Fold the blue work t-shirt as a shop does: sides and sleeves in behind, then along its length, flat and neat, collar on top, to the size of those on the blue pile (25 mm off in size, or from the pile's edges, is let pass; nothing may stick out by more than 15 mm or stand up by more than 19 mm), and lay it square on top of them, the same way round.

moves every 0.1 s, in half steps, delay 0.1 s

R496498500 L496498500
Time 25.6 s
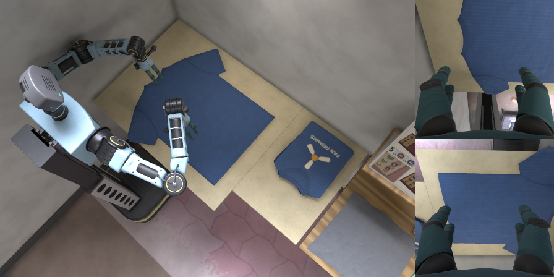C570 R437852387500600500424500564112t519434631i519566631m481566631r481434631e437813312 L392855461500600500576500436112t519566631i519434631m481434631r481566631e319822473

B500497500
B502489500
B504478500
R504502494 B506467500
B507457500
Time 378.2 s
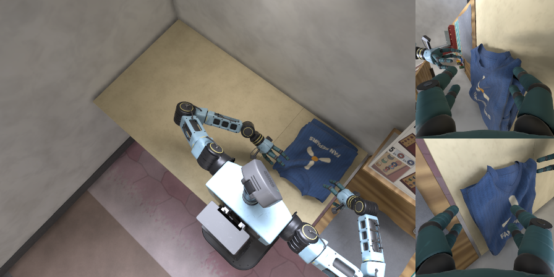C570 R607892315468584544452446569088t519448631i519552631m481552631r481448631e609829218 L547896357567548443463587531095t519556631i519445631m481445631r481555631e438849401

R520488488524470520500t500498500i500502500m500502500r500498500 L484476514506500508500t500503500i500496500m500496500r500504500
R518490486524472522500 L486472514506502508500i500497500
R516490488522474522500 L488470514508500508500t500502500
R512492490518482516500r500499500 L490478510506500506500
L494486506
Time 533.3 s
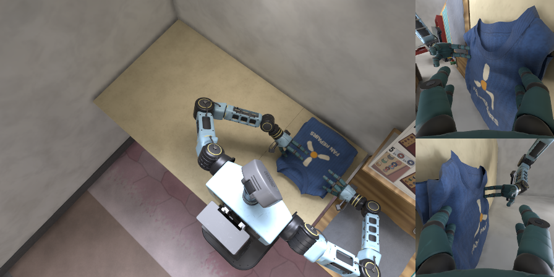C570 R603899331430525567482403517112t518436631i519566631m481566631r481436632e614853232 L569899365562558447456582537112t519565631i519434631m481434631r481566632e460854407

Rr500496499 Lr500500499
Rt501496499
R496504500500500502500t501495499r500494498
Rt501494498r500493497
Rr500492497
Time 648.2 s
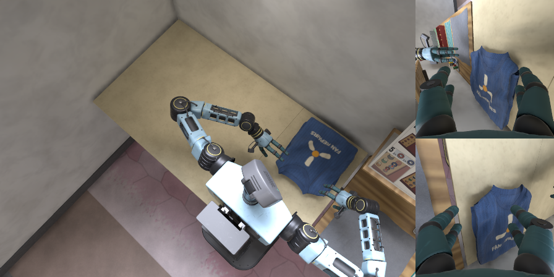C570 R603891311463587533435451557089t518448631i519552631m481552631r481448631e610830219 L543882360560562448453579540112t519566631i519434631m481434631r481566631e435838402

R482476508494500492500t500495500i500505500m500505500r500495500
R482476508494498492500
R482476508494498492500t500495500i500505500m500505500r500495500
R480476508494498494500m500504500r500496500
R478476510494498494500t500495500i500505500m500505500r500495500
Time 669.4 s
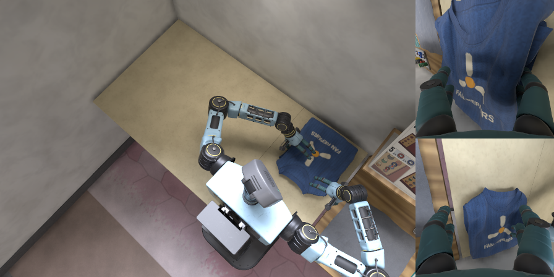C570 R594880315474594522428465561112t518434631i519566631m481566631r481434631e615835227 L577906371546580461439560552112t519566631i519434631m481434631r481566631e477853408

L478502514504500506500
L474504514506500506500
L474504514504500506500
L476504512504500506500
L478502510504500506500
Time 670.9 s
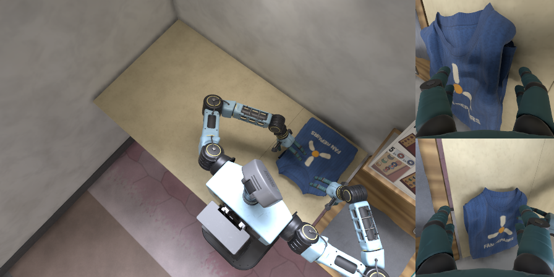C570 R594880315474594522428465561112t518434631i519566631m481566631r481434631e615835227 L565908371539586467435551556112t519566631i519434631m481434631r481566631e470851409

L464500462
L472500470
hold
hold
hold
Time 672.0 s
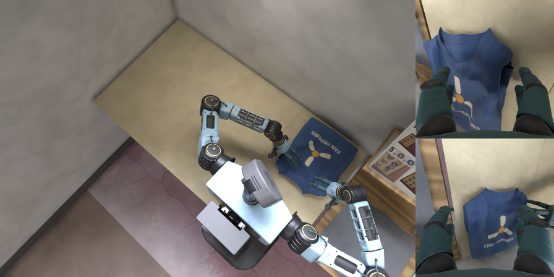C570 R594880315474594522428465561112t518434631i519566631m481566631r481434631e615835227 L561908364539586467434550556112t519566631i519434631m481434631r481566631e468852408

L510496488498500496500
L510496490496500496500
L510494490496500496500
L510494490494500494500
L510494490494500492500
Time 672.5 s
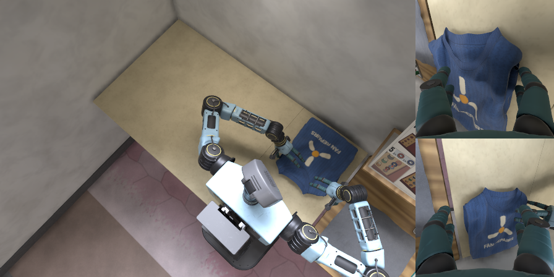C570 R594880315474594522428465561112t518434631i519566631m481566631r481434631e615835227 L563907362540585466435553555112t519566631i519434631m481434631r481566631e470852408

L508494490494500492500
L508494492494500492500
L508494492494500492500
L508494492492500490500
L506496494
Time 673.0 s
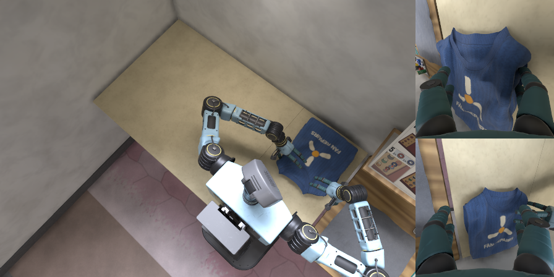C570 R594880315474594522428465561112t518434631i519566631m481566631r481434631e615835227 L565906360544581462438558553112t519566631i519434631m481434631r481566631e470853408

hold
hold
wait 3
Lt500501499
hold
L492500504
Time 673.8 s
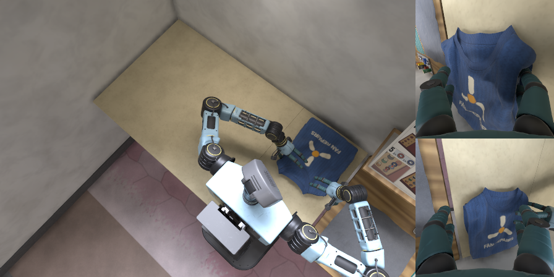C570 R594880315474594522428465561112t518434631i519566631m481566631r481434631e615835227 L566905360547579460440562551112t519566631i519434631m481434631r481566631e469854407

L486500510502500500500e490488504
L480500512502500502500t500499501
L478500514
L480500514502500504500
L480500514504500504500
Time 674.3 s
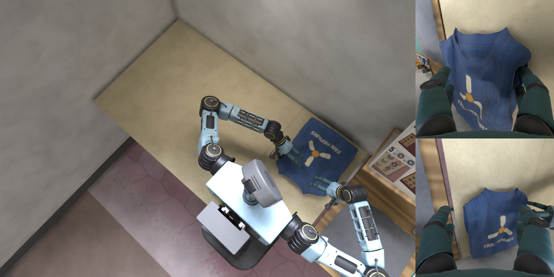C570 R594880315474594522428465561112t518434631i519566631m481566631r481434631e615835227 L564905361546579461440561551112t519566631i519434631m481434631r481566631e467852408

L482502512504500504500
L482502510504500504500
L482502510504500504500
L484500510504500506500
L484498508504500506500
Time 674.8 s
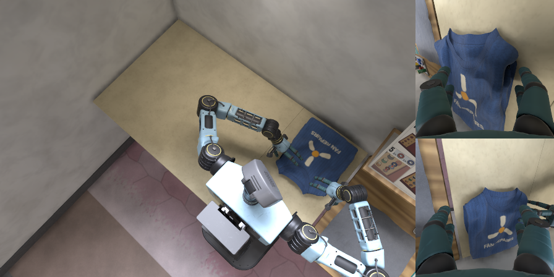C570 R594880315474594522428465561112t518434631i519566631m481566631r481434631e615835227 L561906364544581463438558553112t519566631i519434631m481434631r481566631e464851408

L484494506504500506500
L482486504506500506500
L480476500508500508500
L482468498508500508500
L484464494508500510500
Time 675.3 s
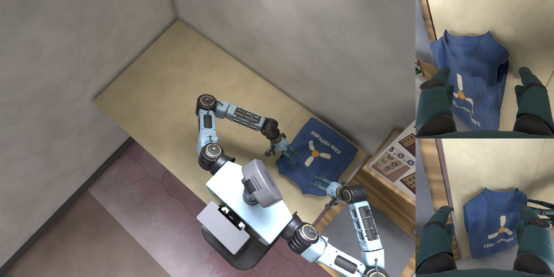C570 R594880315474594522428465561112t518434631i519566631m481566631r481434631e615835227 L558904365541584466436553555112t519566631i519434631m481434631r481566631e463849409

L486464490506500508500
L488464488506500508500
L490464486506500508500
L492464486506502508500
L492464484506502508500
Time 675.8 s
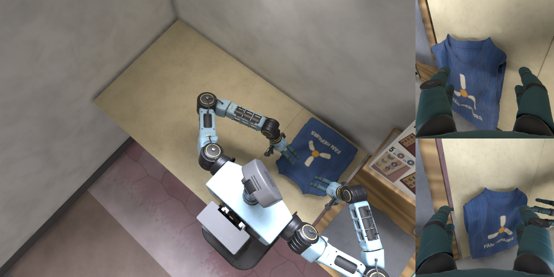C570 R594880315474594522428465561112t518434631i519566631m481566631r481434631e615835227 L555898364536588470433547557112t519566631i519434631m481434631r481566631e464846410

L492462484506500506500
L490462482506500506500
L490460482506500506500
L490460480506500506500
L490460480506500506500
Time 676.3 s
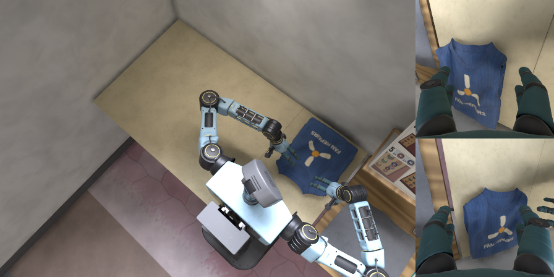C570 R594880315474594522428465561112t518434631i519566631m481566631r481434631e615835227 L553890361532591473431541559112t519566631i519434631m481434631r481566631e468843411

L490458478504500506500
L490458478504500506500
L492456476504500506500
L492458478504500506500
L494470482
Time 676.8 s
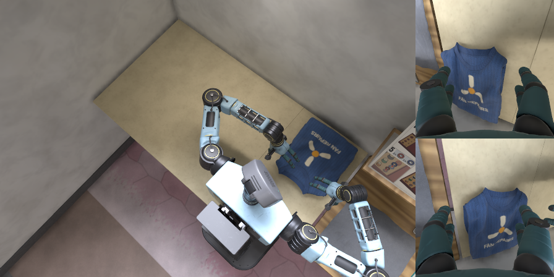C570 R594880315474594522428465561112t518434631i519566631m481566631r481434631e615835227 L552882357528593477429536560112t519566631i519434631m481434631r481566631e473840411

Le510482502
hold
hold
hold
hold
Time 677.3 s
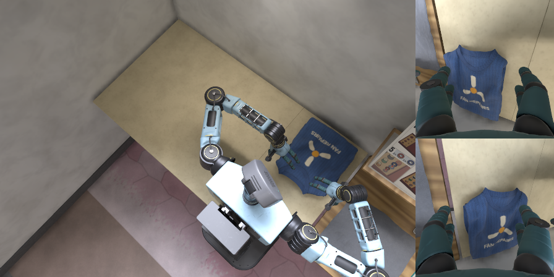C570 R594880315474594522428465561112t518434631i519566631m481566631r481434631e615835227 L551879355526594478428534561112t519566631i519434631m481434631r481566631e475837411

L516500506
L534502512
L548504516
L552508517
L552510517
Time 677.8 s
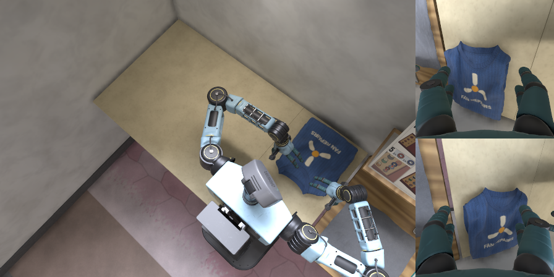C570 R594880315474594522428465561112t518434631i519566631m481566631r481434631e615835227 L557879357526594478428534561112t519566631i519434631m481434631r481566631e478837411

L550512518
L548514518
L546514520
L546516520
L544516520
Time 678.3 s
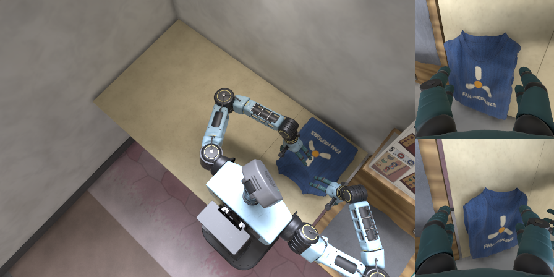C570 R594880315474594522428465561112t518434631i519566631m481566631r481434631e615835227 L567882360526594477428534561112t519566631i519434631m481434631r481566631e485839410

L540518520
L538520518
L534522518
L534522518
L532524522
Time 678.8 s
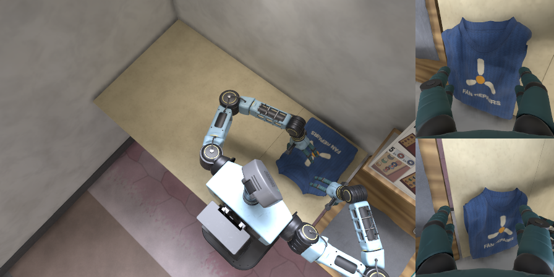C570 R594880315474594522428465561112t518434631i519566631m481566631r481434631e615835227 L575886364526594477428534561112t519566631i519434631m481434631r481566631e491840408

L532526522
L532528524
L530532524
L528534522
L522538518
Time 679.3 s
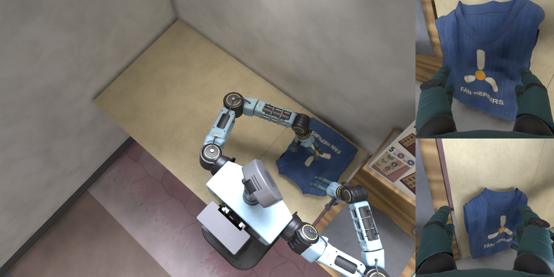C570 R594880315474594522428465561112t518434631i519566631m481566631r481434631e615835227 L582891369526594477428534561112t519566631i519434631m481434631r481566631e495843406

L516536512
L508536508
L500534504
L496534502
L494532502
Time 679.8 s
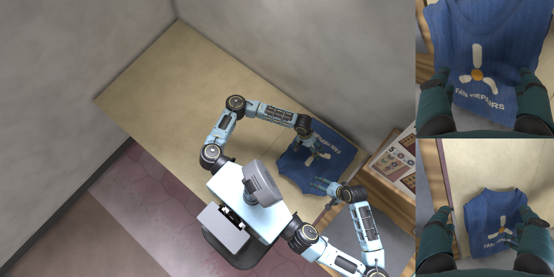C570 R594880315474594523428465561112t518434631i519566631m481566631r481434631e615835227 L585899371526594478428534561112t519566631i519434631m481434631r481566631e497846405

L494534504e498508498
L492534506
L490532506
L490522504
L494512502
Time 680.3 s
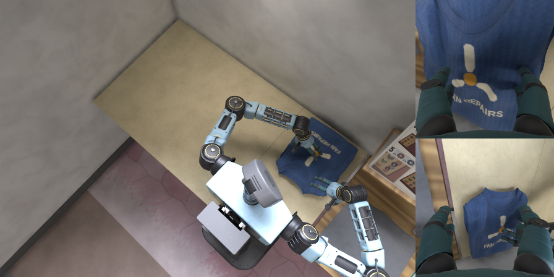C570 R594880315474594523428465561112t518434631i519566631m481566631r481434631e615835227 L584905372526594478428534561112t519566631i519434631m481434631r481565631e496848404

hold
Lr500501500
hold
Lt500501499
hold
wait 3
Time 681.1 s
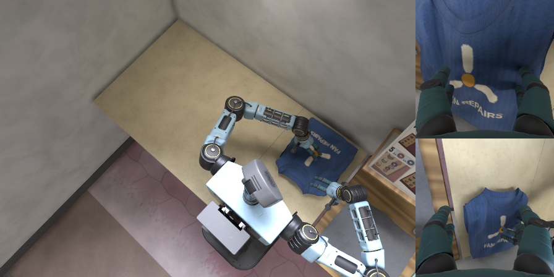C570 R594880315474594523428465561112t518434631i519566631m481566631r481434631e615835227 L584906372526594478428534561112t519566631i519434631m481434631r481566631e495849404

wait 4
L496490500
L496482500t500500501
L496474500
L498472500
L498472500
L496472500
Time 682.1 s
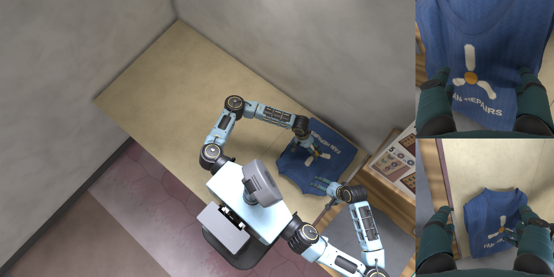C570 R594880315474594523428465561112t518434631i519566631m481566631r481434631e615835227 L583903372526594478428534561112t519566632i519434631m481434631r481566631e495847405

L496474500
L494474500
L494474498
L494474498
L492474498
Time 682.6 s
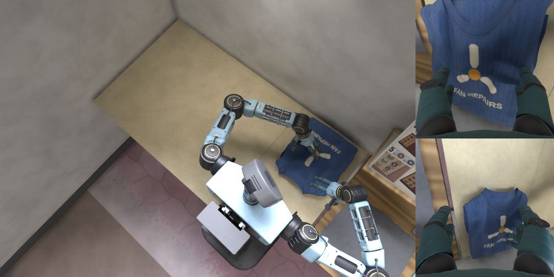C570 R594880315474594523428465561112t518434631i519566631m481566631r481434631e615835227 L583898372526594478428534561112t519566632i519434631m481434631r481566631e495846406

L488476498
L480476496
L472478492
L462478488
L456478486
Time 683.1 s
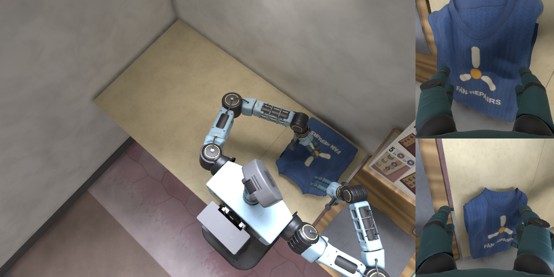C570 R594880315474594523428465561112t518434631i519566631m481566631r481434631e615835227 L580893371526594478428535561112t519566632i519434631m481434631r481566631e493844407

L448478485
L444478483
L438478481
L432480479e452488512
L428480479e448484513
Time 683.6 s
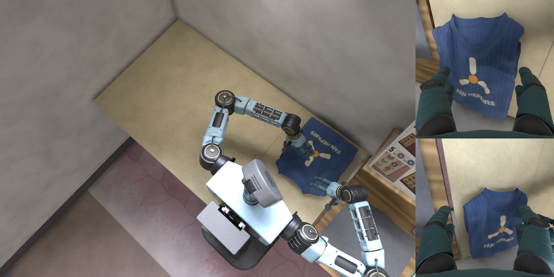C570 R594880315473594523428465561112t518434631i519566631m481566631r481434631e615835227 L570889368527594478428535561112t519566632i519434631m481434631r481566631e485843409

L430482479500502502500
L448488485
L468494490
hold
hold
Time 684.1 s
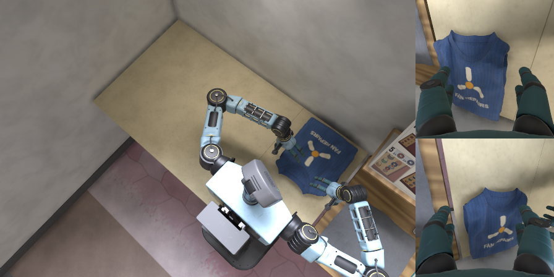C570 R594880315474594522428465561112t518434631i519566631m481566631r481434631e615835227 L559887365526594478429534561112t519566632i519434631m481434631r481566631e477840411

hold
hold
L500506506496500496500
L502514512492500490500
L502522518490500486500
L502526522488500486500
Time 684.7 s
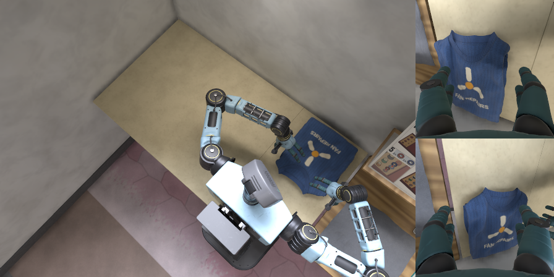C570 R594880315474594523428465561112t518434631i519566631m481566631r481434631e615835227 L560888365528593475430537560112t519566632i519434631m481434631r481566631e475841411

L500526520488500486500
L502526520488500486500
L502526518488498486500
L502526518488498486500
L500526518488498486500
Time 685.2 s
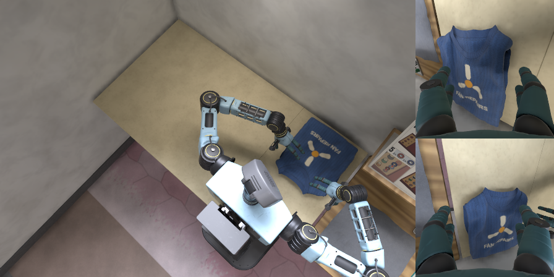C570 R594880315474594523428465561112t518434631i519566631m481566631r481434631e615835227 L561893369537587468433549557112t519566632i519434631m481434631r481566631e468845410

L500526516490500486500
L500524516490500486500
L502524514490500486500
L502526514490500486500
L504528512490500486500
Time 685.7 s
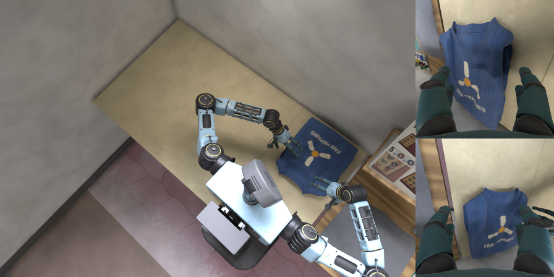C570 R594880315474594522428465561112t518434631i519566631m481566631r481434631e615835227 L561898372544581462438559552112t519566632i519434631m481434631r481566631e463848409

L504532510490500486500
L506532506488500486500
L508528504490500488500
L508522502490498488500
L508514498492498490500
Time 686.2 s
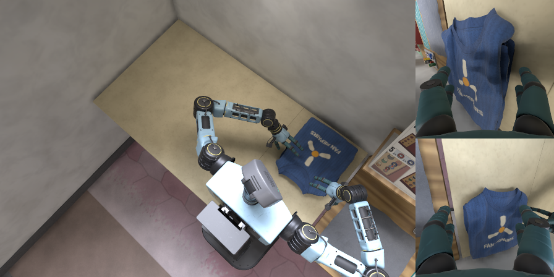C570 R594880315474594522428465561112t518434631i519566631m481566631r481434631e615835227 L563904374551574456444568548112t519566632i519434631m481434631r481566631e460852407

L508506496494498492500
L506500494494500492500
L508498492
L508496492496500494500
L508496490496500494500
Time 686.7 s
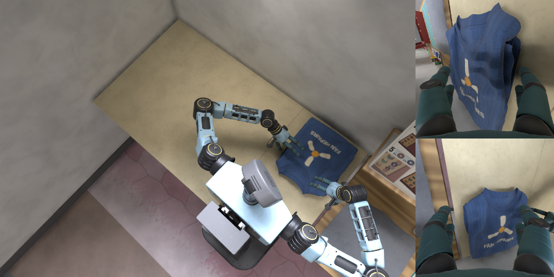C570 R594880315474594522428465561112t518434631i519566631m481566631r481434631e615835227 L565905373555569453448573545112t519566632i519434631m481434631r481566631e459854407

L510496490496500494500
L510496488496500494500
L512496488496500496500
L512496486496500496500
L514496486
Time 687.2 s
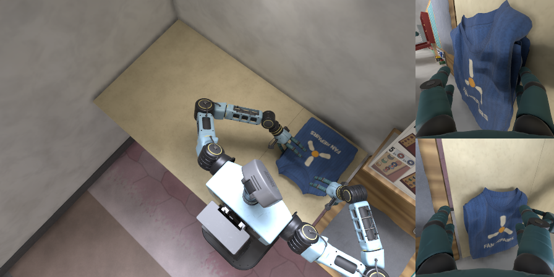C570 R594880315474594522428465561112t518434631i519566631m481566631r481434631e615835227 L567904371558566451450576543112t519566632i519434631m481434631r481566631e460855406

L514496486
hold
hold
L500498496
hold
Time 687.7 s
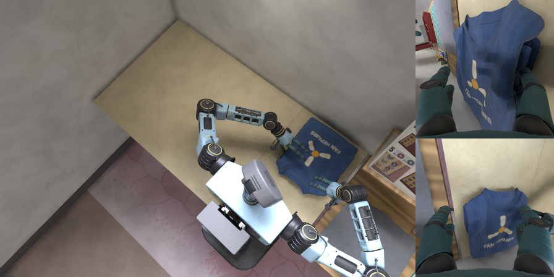C570 R594880315474594522428465561112t518434631i519566631m481566631r481434631e615835227 L570904369558565450451576542112t519566632i519434631m481434631r481566631e463856406

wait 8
L498500500
L492500506
L484500512
L478500514
L476500514502500502500e484486502
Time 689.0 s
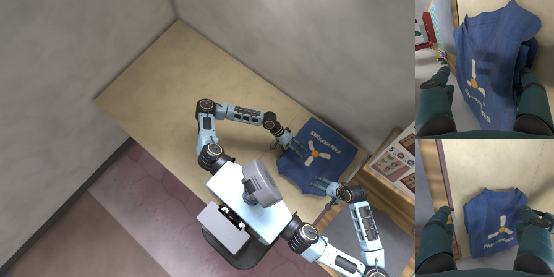C570 R594880315474594522428465561112t518434631i519566631m481566631r481434631e615835227 L569904370558565451451576542112t519566632i519434631m481434631r481566631e462856406

L478500514504500504500
L480500514
L482500512504500506500
L484500510504500506500
L484500508506500508500
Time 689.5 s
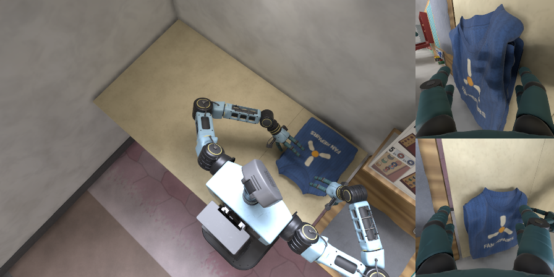C570 R594880315474594522428465561112t518434631i519566631m481566631r481434631e615835227 L565904373557567452449574543112t519566632i519434631m481434631r481566631e459854406

L486498504506500508500
L486492500508500508500
L486484496508500510500
L484476492510500512500
L484472488512500514500
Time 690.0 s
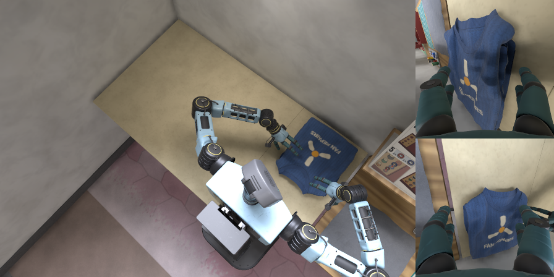C570 R594880315474594522428465561112t518434631i519566631m481566631r481434631e615835227 L562903374553572455445569547112t519566632i519434631m481434631r481566631e458852407

L484466484512500514500
L484466482512500514500
L486466480512500514500
L488466478512502514500
L488468476512502512500
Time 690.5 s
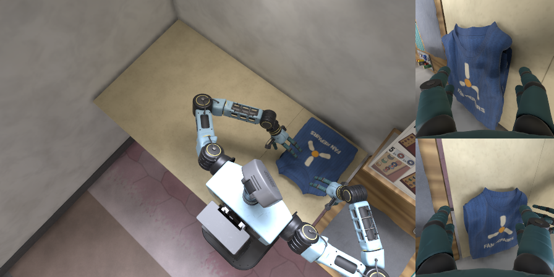C570 R594880315474594522428465561112t518434631i519566631m481566631r481434631e615835227 L559897371545580462439559552112t519566632i519434631m481434631r481566631e459848408

L488468476510500512500
L486468474510500512500
L486466474510500512500
L486466472510500512500
L484466470510500512500
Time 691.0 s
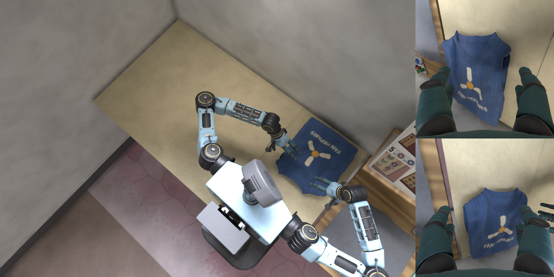C570 R594880315474594522428465561112t518434631i519566631m481566631r481434631e615835227 L557891366538587468434550556112t519566632i519434631m481434631r481566631e463845410

L484466470510500512500
L482464468510500512500
L482464466508500512500e534472506
L482462464508500512500e534476506
L484464462508502512500e542474504
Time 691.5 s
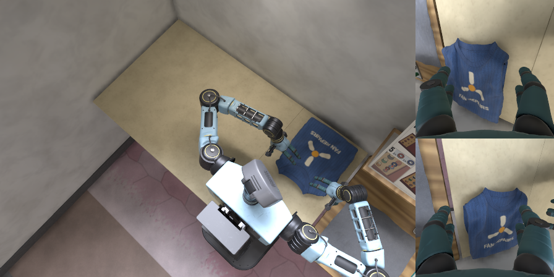C570 R594880315474594522428465561112t518434631i519566631m481566631r481434631e615835227 L554884360531591474430541559112t519566632i519434631m481434631r481566631e469841411

L484464464508502510500
L488474472
L492484484504500504500
hold
hold
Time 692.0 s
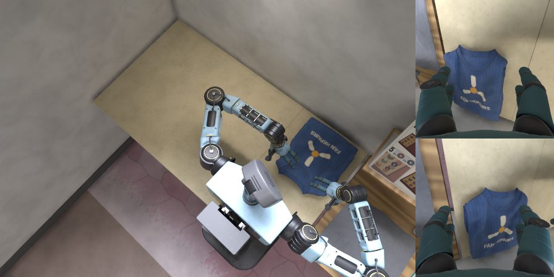C570 R594880315474594522428465561112t518434631i519566631m481566631r481434631e615835227 L551879355526594478429534561112t519566632i519434631m481434631r481566631e475837411

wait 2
L500502506t500496501i500505502m500505502r500494502
L504506514t500488503i500519505m500519505r500481505
L506508520498500498500t500495501i500505502m500505502r500495502
L508510524t500489503i500519504m500519504r500481504
L508510524t500502498i500495497m500495497r500505497
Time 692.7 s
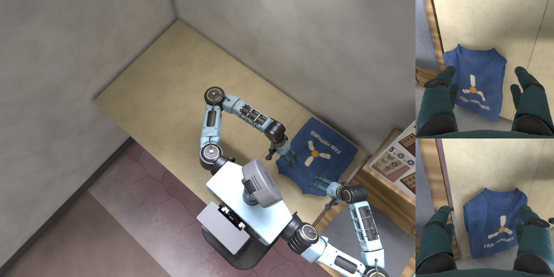C570 R594880315474594523428465561112t518434631i519566631m481566631r481434631e615835227 L552879357526594478429534561098t519558634i519444634m481444635r481556634e475837411

L508510524498500498500t500502497
L508512522i500492496m500492496r500508496
L508512522498500496500t500500498i500498497m500497497r500502497
L508512522t500496500m500501499
L508512522t500495500i500503499m500508499r500497499
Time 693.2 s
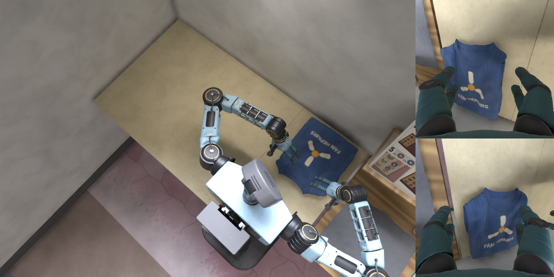C570 R594880315474594522428465561112t518434631i519566631m481566631r481434631e615835227 L554882361527593476429536560102t519559631i519441632m481441632r481559632e473839411

L508512522t500495500i500505500m500504500r500495500
L506514520498500498500t500495500i500505500m500504500r500495500
L506514520t500495500i500506500m500504500r500494500
L506514520498500496500t500495500i500505500r500495500
L506514520t500495500i500505500m500504500r500495500
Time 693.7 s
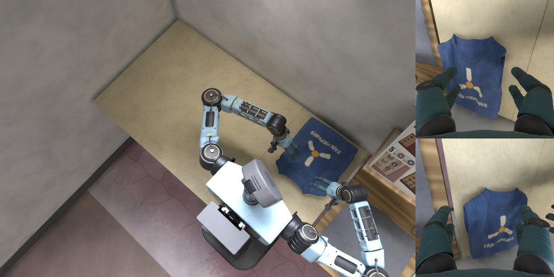C570 R594880315474594522428465561112t518434631i519566631m481566631r481434631e615835227 L556884365528593475430538560089t519552631i519447631m481447631r481553631e471840411

L508514520t500495500i500506500m500504500r500494500
L508514520498500498500t500495500i500505500m500504500r500495500
L508514520t500495500i500505500m500509500r500494500
L506514520498500496500t500495500i500506500m500504500r500494500
L506516520t500495500m500504500r500495500
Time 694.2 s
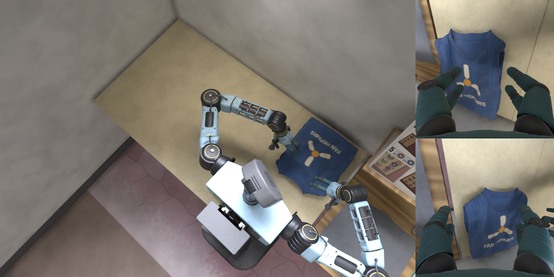C570 R594880315474594522428465561112t518434631i519566631m481566631r481434631e615835227 L558887369530592474430540560074t519544631i519454631m481453631r481546631e470842411

L506516518498500496500t500495500i500505500m500504500r500495500
L506516520t500495500i500505500r500495500
L506516518498498496500t500495500i500505500m500505500r500495500
L506516520t500495500i500505500m500510500r500495500
L506518520498500496500t500495500i500505500m500505500r500495500
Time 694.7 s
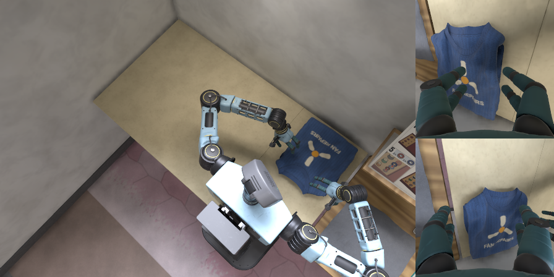C570 R594880315474594522428465561112t518434631i519566631m481566631r481434631e615835227 L560890373532591472431542559060t519537631i519461631m481459631r481539631e469843411

L506518522498500496500t500495500i500505500m500509500r500495500
L506520522498500496500t500495500i500505500m500505500r500495500
L508520522498500496500t500495500i500510500m500510500r500490500
L508522520498500496500t500495500i500505500m500505500r500495500
L508522520496500496500t500495500i500510500m500506500r500495500
